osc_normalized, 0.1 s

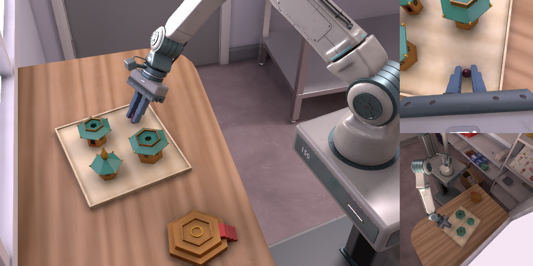R 500 -411 847, 56 18 -81, 30 -95 0, 17. Camera 758 605 1805, -29 -65 -70, -91 42 -1

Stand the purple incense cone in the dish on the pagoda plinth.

[-0.003, 0.008, 0.044, 0.000, 0.000, -0.014, 0.75]
